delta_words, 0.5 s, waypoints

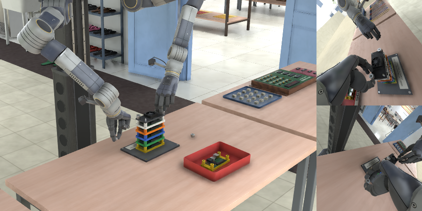R -152 769 1620, 0 100 0, 28 0 96, 9, tips 15 34 124, 25 58 125, 6 58 125, -10 43 56, -22 42 51. L 27 723 1779, 0 100 -1, 38 1 93, 22, tips 15 -28 124, 24 -65 125, 7 -65 125, -10 -40 66, -21 -39 60. Base. Camera 1686, 0 37 93, 100 -1 0

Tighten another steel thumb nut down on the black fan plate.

R away 1 tipaway 0 close 9t501512496i499495498m500494497r500500500l501500500 L right 0 ccw 9 close 1t500500500i500501500m500500500r500500500l501500499 B500500500
